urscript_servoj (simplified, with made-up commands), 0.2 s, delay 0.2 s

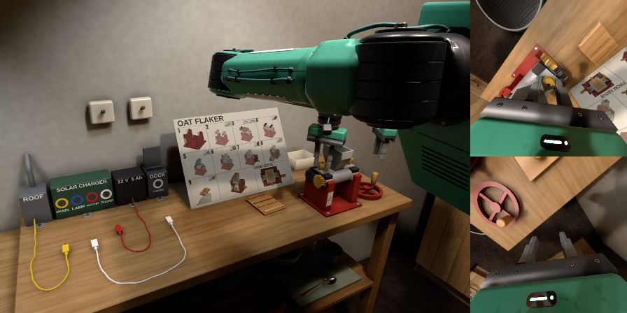R joints 78 44 -101 76 -95 68 -36, 670 -337 955, 1 0 -100, 94 -33 1, 46. L joints 82 18 -103 95 81 -76 32, 546 5 1010, 0 0 -100, 73 68 0, 29. Torso joints 812. Base. Camera -281 598 1447, 86 -31 -40, -32 -95 3
right: servoj([1.3540, 0.7594, -1.7660, 1.3211, -1.6539, 1.1892, -0.6351])
right: rq_move(149)
left: servoj([1.4336, 0.3111, -1.7903, 1.6539, 1.4114, -1.3230, 0.5580])
left: rq_move(187)
set_torso([0.812])
set_base([0.000, 0.000, 0.0000])

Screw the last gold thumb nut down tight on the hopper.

right: servoj([1.3548, 0.7597, -1.7659, 1.3219, -1.6538, 1.1901, -0.6347])
left: servoj([1.3979, 0.3204, -1.7435, 1.6578, 1.3796, -1.3587, 1.4540])
set_base([0.000, 0.000, -0.0001])
